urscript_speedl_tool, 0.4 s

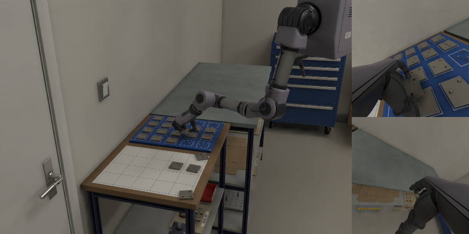R 683 612 2034, 0 100 0, -68 0 74, 96, tips 15 -12 123, 26 105 124, 5 106 125, -16 106 122, -40 102 103. L 27 768 1588, 5 99 15, 99 -3 -14, 28, tips 15 -16 109, 23 -74 109, 5 -45 62, -12 -43 56, -28 -40 51. Base. Camera 809, -1 40 92, 100 2 0

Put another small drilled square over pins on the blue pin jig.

speedl(in_tool([0.000, 0.000, 0.000, 0.00, 0.00, 0.00]), a=5) # right
rq_move(0) # right
set_thumb([0.000, 0.000, 0.000]) # right
set_index([0.000, 0.000, 0.000]) # right
set_middle([0.000, 0.000, 0.000]) # right
set_ring([0.000, 0.000, 0.000]) # right
set_little([0.000, 0.000, 0.000]) # right
speedl(in_tool([0.210, -0.024, 0.032, 0.01, 0.00, 0.04]), a=5) # left
rq_move(221) # left
set_thumb([0.003, -0.027, -0.010]) # left
set_index([0.000, 0.023, -0.009]) # left
set_middle([0.000, 0.000, 0.000]) # left
set_ring([0.000, 0.000, 0.000]) # left
set_little([0.000, 0.000, 0.000]) # left
set_base([0.000, 0.000, 0.000])
